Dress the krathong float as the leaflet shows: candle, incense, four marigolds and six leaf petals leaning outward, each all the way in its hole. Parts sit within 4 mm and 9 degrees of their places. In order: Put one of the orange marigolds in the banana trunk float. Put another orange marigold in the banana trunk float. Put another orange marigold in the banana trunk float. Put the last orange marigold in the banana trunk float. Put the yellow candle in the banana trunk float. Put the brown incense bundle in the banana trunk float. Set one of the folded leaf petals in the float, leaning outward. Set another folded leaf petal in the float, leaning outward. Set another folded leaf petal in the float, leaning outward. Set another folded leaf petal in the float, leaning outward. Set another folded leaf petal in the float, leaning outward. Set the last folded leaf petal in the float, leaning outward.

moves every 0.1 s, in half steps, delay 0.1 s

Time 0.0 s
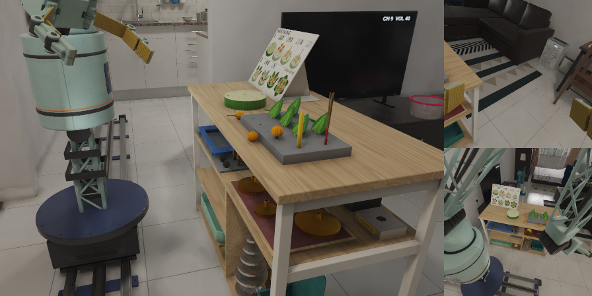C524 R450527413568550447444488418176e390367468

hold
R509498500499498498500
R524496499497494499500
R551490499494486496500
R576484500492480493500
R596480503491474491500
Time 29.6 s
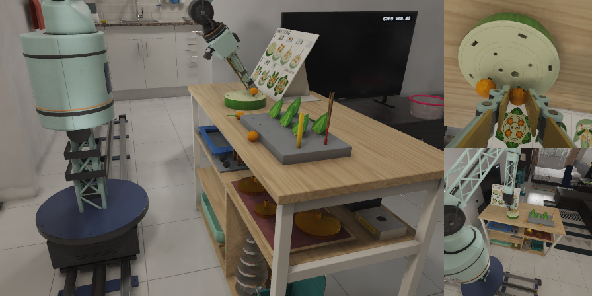C524 R531578579556581517472499596030e495392564

hold
R500502500500500500513
hold
hold
hold
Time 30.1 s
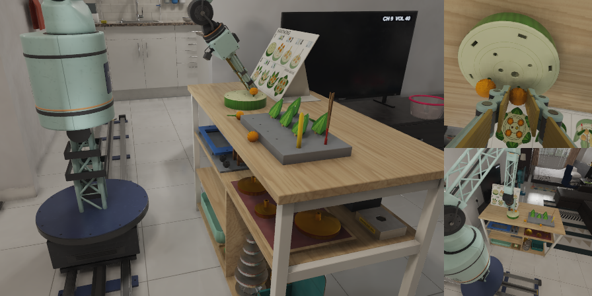C524 R530578579556581517472499596030e495392564

hold
hold
R499498498
R496486497
R491472496
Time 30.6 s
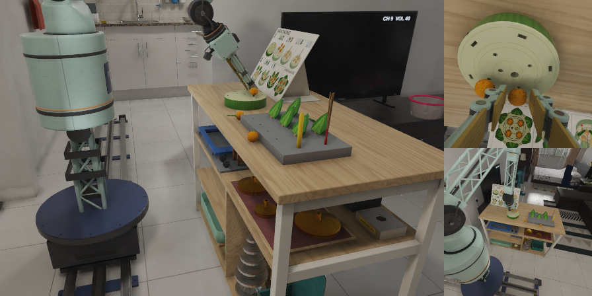C524 R530578579556581517472499596043e495392564

R487458487500502500500
R483450471496502502500
R482454442489502505500
R484464416485502510531
R489480398481502516500
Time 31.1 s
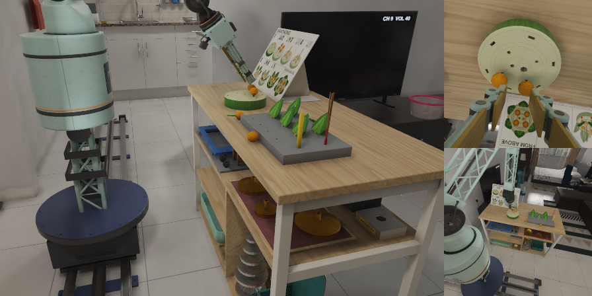C524 R527567572555582513474502596043e485380560

R491490393479502520500
R492496392480502522500
R494500391482502522500
R496502390485504523500
R499506391486504525500
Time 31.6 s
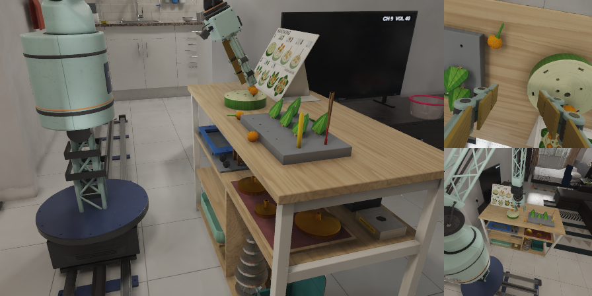C524 R524565544541591500472513595074e474371548

R499508391488504524500
R497508392492504524500
R499510391496504522500
R500510390497500521500
R500508381504502521500
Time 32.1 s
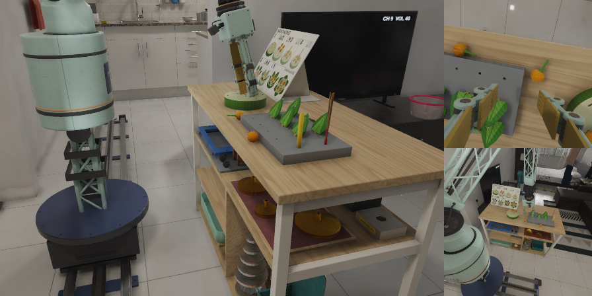C524 R523568514519598492471513595074e472374532

R497510378505504520500
R497520392505502520500
R497524401505502518500
R497530414504504512500
R497534437501506506500
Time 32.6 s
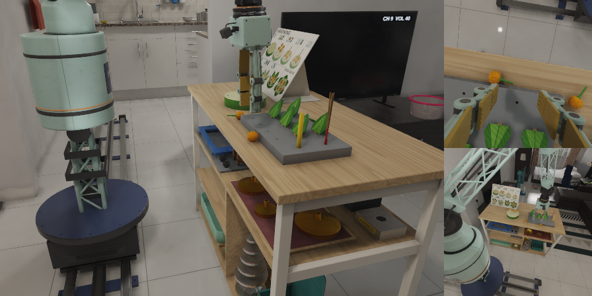C524 R523571486503600500471501596074e472383515

R498532465
R501526488
R502514499
R498506501
R498502501
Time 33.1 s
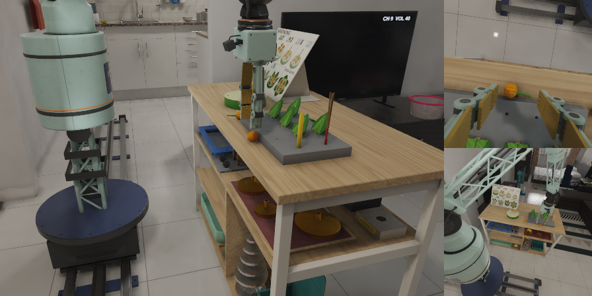C524 R523578477500600501474499596074e474391507

hold
R501502502
R501514502
R501528502
R500542500
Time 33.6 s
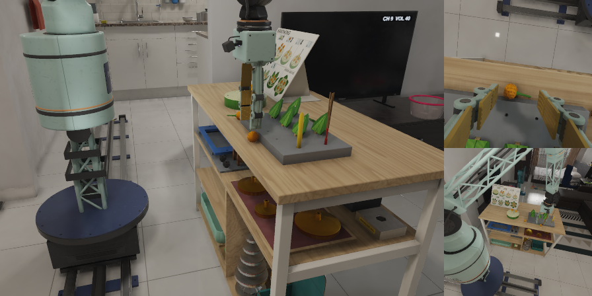C524 R523579477500600500474500596074e475391507

R500548500499500498500
R500544500
R500530500
R500512500
hold
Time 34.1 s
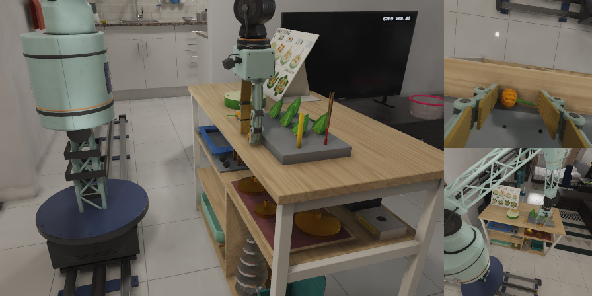C524 R523590477500600500474500596074e479400504

R500502500
R500500500500500500489
hold
hold
hold
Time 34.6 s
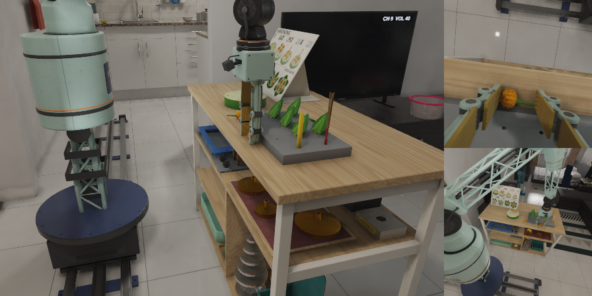C524 R523590477500600500474500596063e479400504

R500500500500500500493
hold
hold
hold
R500486500499502498500
R500472500499506498500
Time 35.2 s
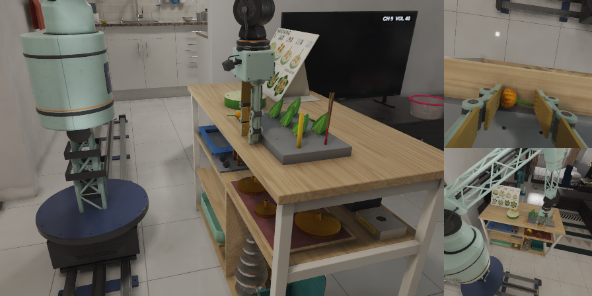C524 R523590477500600500474500597058e479399505

R499460503499514498500
R504460507499522498500
R514470527500524500500
R521486546501524502500
R524496557499524503500
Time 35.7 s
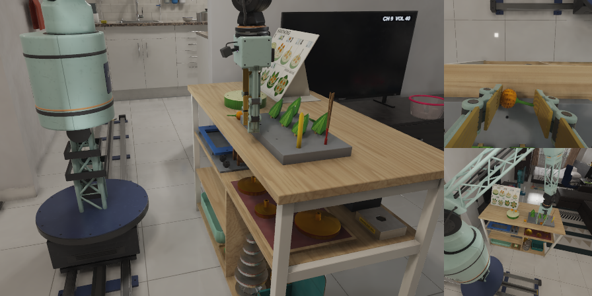C524 R524582480502600499488501599058e476392509

R522498556501524502500
R521502546501518502500
R514506531503510501500
R508508521503504501500
R505510513
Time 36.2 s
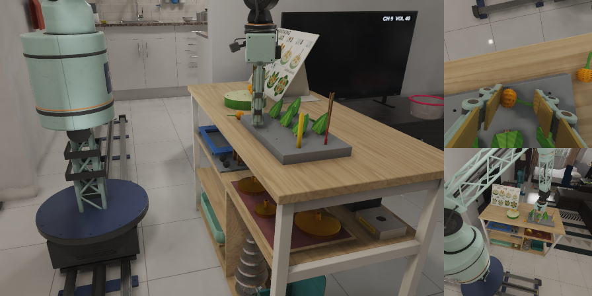C524 R530582493500600498507502600058e481392518

R505508509
hold
R500500500
hold
R500500500500500500513
